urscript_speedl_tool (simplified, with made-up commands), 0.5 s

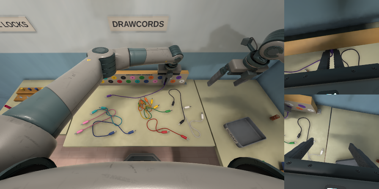R 418 463 382, 0 98 21, 100 0 0, 128. L 154 613 516, -1 99 16, 100 1 0, 12. Base. Head 0 56. Camera 670, 0 83 56, 100 0 0

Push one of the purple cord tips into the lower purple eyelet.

right: speedl(in_tool([0.002, 0.000, 0.002, 0.00, 0.00, 0.00]), a=5)
right: rq_move(0)
left: speedl(in_tool([-0.032, 0.001, -0.006, 0.00, 0.00, 0.00]), a=5)
left: rq_move(254)
set_base([0.002, 0.000, 0.000])
set_head([0.00, 0.00])
